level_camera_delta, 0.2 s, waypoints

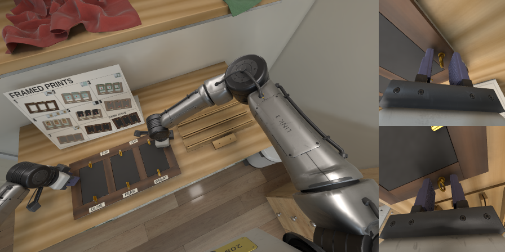R -114 656 212, 0 100 0, -14 0 99, 30. L -504 659 47, 1 100 0, -91 1 42, 30. Base. Head -20 66. Camera 1523, 0 91 41, 100 0 0

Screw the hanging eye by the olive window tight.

R500500499500502500470 L500500499501502500470 B500501500
